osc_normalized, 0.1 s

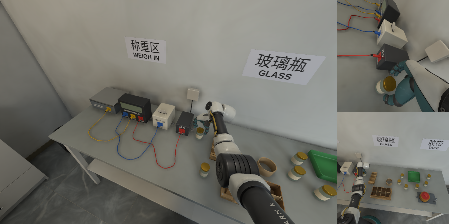R 675 -150 78, 0 0 -100, 74 67 0, 61, tips 15 8 124, 24 85 126, 7 85 125, -10 40 66, -21 39 59. Base. Camera 90 3 705, 76 6 -65, 7 -100 0

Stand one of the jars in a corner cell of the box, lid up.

[0.002, 0.001, -0.002, 0.000, 0.000, 0.000, -0.27, 0.000, 0.000, 0.000, 0.000, 0.000, 0.000, 0.000, 0.000, 0.000, 0.000, 0.000, 0.000, 0.000, 0.000, 0.000, 0.000, 0.000, 0.000]
